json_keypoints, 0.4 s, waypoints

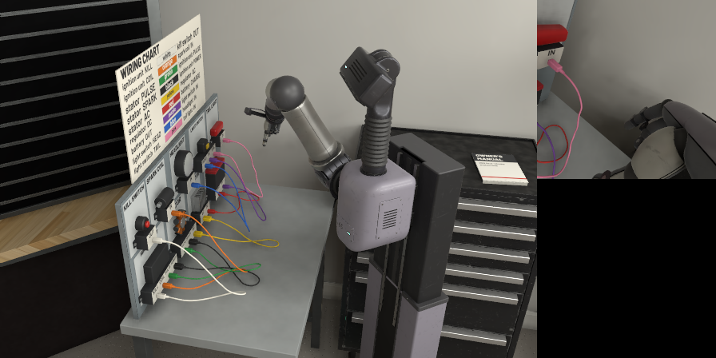R 111 -548 302, 18 -15 -97, -59 -80 1, 42, tips 13 2 105, 13 76 106, 5 36 62, -8 34 55. Base. Camera 809 1054 1122, -35 -80 -49, -91 40 -1
{"arm": {"points": [89.8, -530.9, 418.4, 129.8, -523.5, 301.3, 93.2, -573.1, 301.9], "thumb": [12.7, 2.1, 104.9], "index": [12.7, 76.3, 105.6], "middle": [5.0, 36.3, 62.2], "ring": [-8.5, 34.1, 55.1]}, "base": [0.0, 0.0, 0.000]}

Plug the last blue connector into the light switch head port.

{"arm": {"points": [79.8, -531.6, 421.0, 118.6, -522.7, 303.7, 82.0, -571.9, 303.9], "thumb": [12.9, 2.8, 104.6], "index": [12.8, 75.6, 105.1], "middle": [4.8, 36.3, 62.6], "ring": [-8.5, 34.1, 55.3]}, "base": [0.3, -0.2, 0.000]}
